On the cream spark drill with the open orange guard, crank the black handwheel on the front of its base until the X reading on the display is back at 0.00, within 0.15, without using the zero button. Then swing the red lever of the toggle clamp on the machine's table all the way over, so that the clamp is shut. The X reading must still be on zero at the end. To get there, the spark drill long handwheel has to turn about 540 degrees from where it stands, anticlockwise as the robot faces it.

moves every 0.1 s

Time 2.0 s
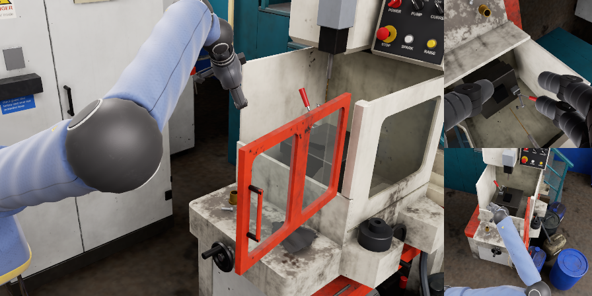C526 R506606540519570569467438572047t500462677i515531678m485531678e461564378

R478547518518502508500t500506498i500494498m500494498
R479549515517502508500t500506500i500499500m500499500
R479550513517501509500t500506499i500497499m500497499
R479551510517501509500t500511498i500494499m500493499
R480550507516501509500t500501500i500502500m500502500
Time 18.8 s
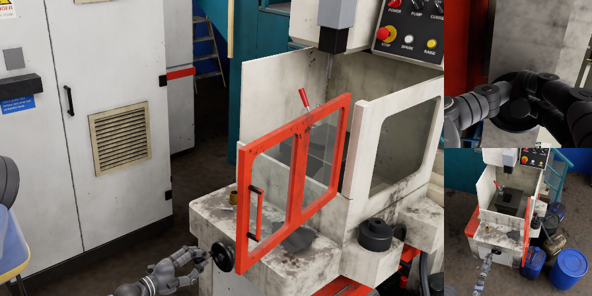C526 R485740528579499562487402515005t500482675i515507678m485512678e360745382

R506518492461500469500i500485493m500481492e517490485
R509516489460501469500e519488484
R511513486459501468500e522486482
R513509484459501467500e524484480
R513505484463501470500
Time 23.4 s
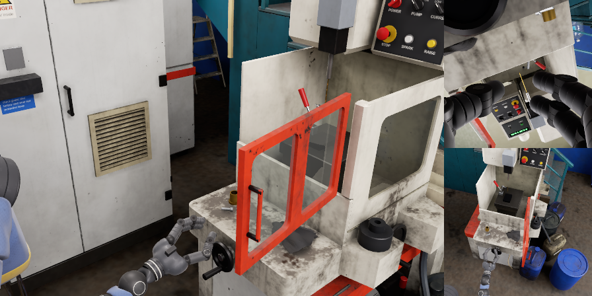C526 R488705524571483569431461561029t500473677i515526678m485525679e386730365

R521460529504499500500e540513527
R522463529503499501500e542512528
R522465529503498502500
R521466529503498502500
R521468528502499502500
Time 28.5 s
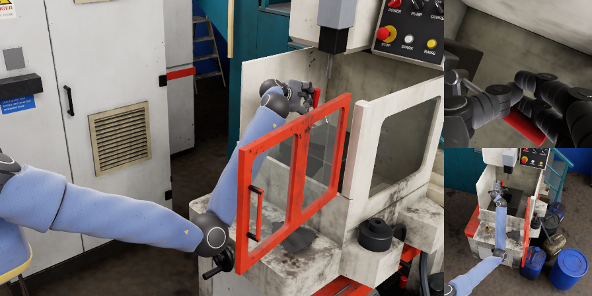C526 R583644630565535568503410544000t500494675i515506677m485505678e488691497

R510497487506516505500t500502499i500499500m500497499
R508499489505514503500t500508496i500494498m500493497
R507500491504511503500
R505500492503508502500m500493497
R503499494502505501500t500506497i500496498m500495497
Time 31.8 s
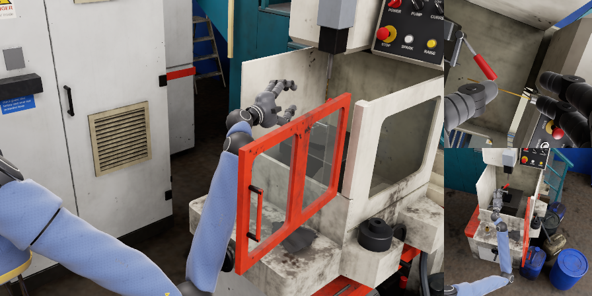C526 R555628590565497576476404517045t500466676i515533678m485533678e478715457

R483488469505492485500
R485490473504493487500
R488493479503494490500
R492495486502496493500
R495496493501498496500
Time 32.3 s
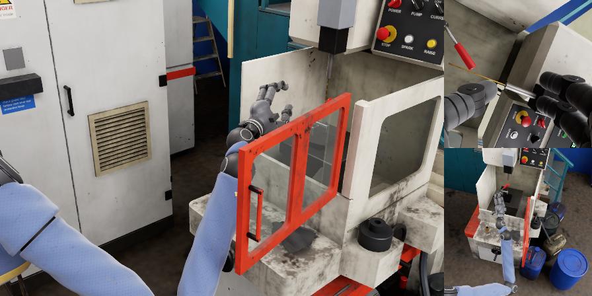C526 R549624579555482582458410509045t500465676i515533678m485533678e473719439

R497497497501499498500
hold
hold
hold
hold
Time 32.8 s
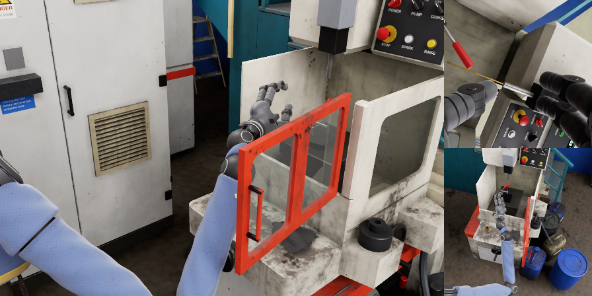C526 R549624578554481582457410508045t500465676i515533678m485533678e472720438

hold
hold
hold
hold
hold
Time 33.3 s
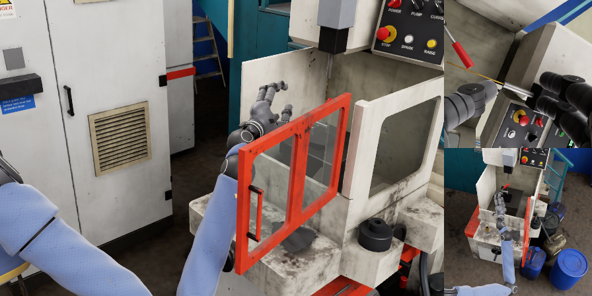C526 R549624578554481582457410508045t500465676i515533678m485533678e472720438

done
